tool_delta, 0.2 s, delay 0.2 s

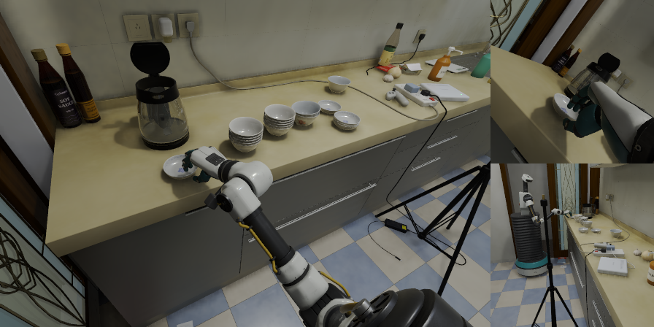R -127 480 501, -47 80 38, -62 -60 50, 22, tips 15 27 124, 21 64 126, 4 65 125, -13 62 122, -28 66 109. Base. Head -38 37. Camera 1384, 4 66 75, 100 -5 0

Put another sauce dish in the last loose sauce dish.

R502495513500501499487t500506500i500491500m500494500r500492500l500492500 B500500500
